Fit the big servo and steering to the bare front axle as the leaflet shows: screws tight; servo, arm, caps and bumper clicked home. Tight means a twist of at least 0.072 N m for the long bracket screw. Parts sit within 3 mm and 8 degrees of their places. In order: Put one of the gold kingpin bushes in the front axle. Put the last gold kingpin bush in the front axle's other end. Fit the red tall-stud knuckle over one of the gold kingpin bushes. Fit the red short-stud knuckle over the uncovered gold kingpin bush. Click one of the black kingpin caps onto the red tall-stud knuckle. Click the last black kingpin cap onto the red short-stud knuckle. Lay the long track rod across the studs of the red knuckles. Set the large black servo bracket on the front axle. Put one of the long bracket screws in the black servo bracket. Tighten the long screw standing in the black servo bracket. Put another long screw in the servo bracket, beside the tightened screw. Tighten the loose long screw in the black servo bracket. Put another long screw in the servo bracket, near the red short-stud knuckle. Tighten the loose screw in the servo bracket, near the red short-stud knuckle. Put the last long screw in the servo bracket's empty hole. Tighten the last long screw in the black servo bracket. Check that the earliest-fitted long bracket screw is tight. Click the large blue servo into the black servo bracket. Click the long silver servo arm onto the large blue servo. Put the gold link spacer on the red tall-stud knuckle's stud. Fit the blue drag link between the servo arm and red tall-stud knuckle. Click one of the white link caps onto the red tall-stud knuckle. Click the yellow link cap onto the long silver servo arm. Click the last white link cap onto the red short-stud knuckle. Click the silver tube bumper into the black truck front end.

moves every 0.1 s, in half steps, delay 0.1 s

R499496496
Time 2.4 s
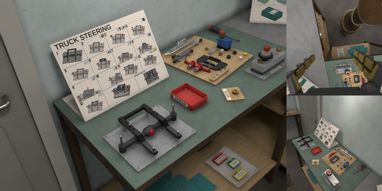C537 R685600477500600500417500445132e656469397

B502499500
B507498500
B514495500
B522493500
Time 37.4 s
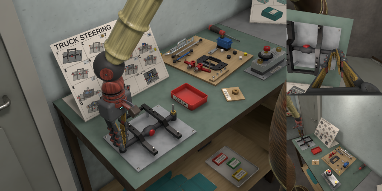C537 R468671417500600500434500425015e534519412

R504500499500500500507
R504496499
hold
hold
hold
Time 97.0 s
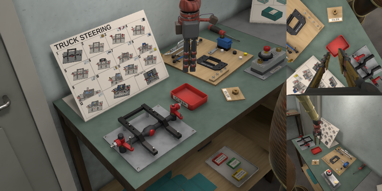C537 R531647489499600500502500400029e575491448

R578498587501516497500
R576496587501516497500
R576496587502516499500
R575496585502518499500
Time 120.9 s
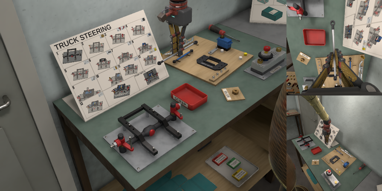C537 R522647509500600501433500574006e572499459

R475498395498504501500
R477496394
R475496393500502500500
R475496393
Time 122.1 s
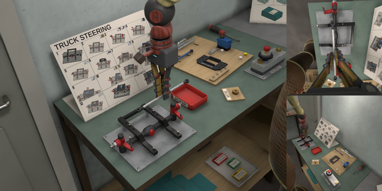C537 R503647441501600501437500578006e562492423

R483512428498502501500
R488520447
R493524473
R500520492
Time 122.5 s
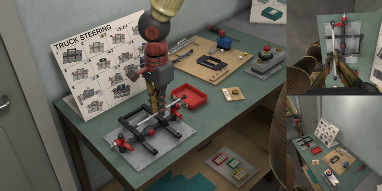C537 R499650425501600501438500578006e558494415

R504514501
R503506501
R502502499
hold
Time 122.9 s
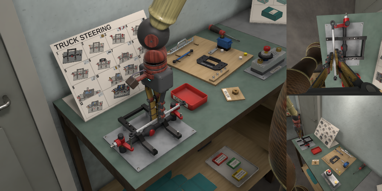C537 R499654424500600500438500578006e556497415

hold
hold
hold
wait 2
R504496501
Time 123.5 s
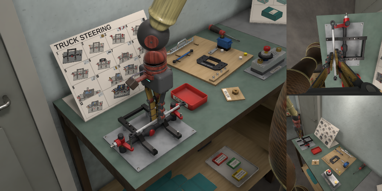C537 R499654424500600500438500578006e555497415

hold
R504498501
hold
hold
hold
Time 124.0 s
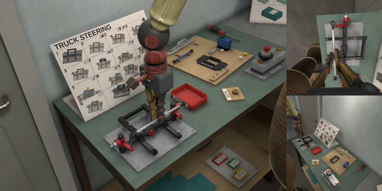C537 R499655424500600500438500578006e555497415

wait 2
R503496501
R501498502
R497502505
R498504507
R498502507
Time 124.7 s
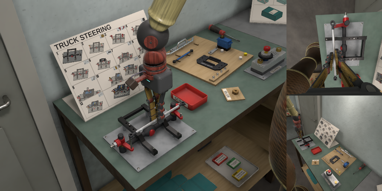C537 R498655425500600500438500578006e555498416

R497502505
R497502505
R501506504
R503506501
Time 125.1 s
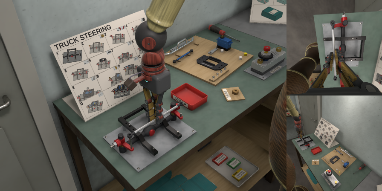C537 R497657426500600500438500578006e554499417

R502508499
R502506499
R504508499
R504508499
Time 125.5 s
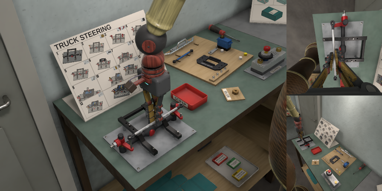C537 R497659426500600500438500578006e552501417

R502508499
R502506499
R502506499
R504506501
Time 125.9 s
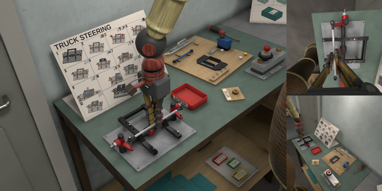C537 R497661426500600500438500578006e551502417

R504508501
R504508499
R504508499
R502506499
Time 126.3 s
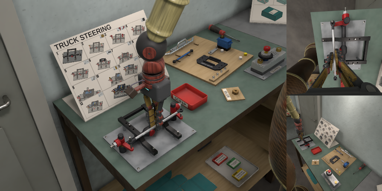C537 R497664426500600500438500578006e550504417

R502506499
R502506499
R504508499
R502508499
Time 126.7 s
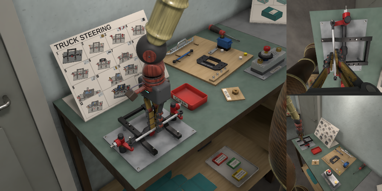C537 R497666426500600500438500578006e549506418

R502506499
R504506499
R504508501
R504508501
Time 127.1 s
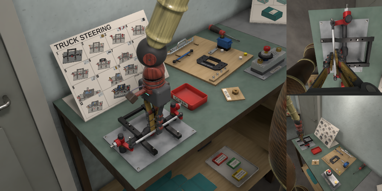C537 R497668426500600500438500578006e548507418

R502506499
R502502499
hold
R504496499
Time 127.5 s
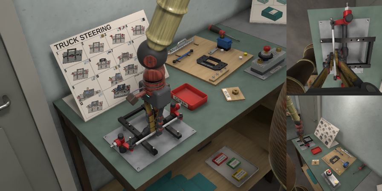C537 R497670426500600500438500578006e547508418

hold
hold
hold
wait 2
R504496499500500500510
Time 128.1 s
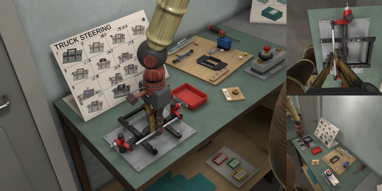C537 R497670426500600500438500578006e547508418

R502496499502500499508
hold
R502496499500500500500
R504498501
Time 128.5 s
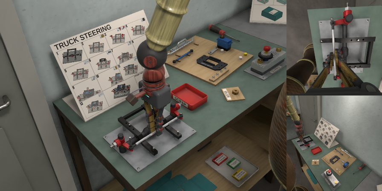C537 R497669426500600500438500578006e547508418

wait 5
R502496499
hold
hold
hold
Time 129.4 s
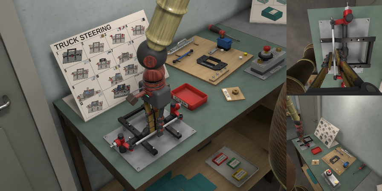C537 R497670426500600500438500578014e547508418

R504482499
R504464499
R503436501
R509418508500496500540
